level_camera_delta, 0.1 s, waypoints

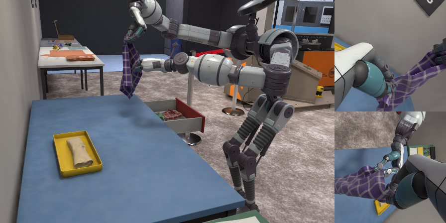R -200 148 1579, -53 80 -27, 74 29 -61, 0, tips 18 50 153, 31 60 154, 5 62 155. L -139 280 1520, -58 31 75, 80 2 60, 0, tips 20 -49 154, 31 -63 155, 7 -60 154. Base. Camera 1433, 1 33 94, 100 -4 0

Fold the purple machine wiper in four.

R500503502500529492500t508533485i497479490m502488494 L501498492494502496500t505466485i497523490m500509496 B500500500
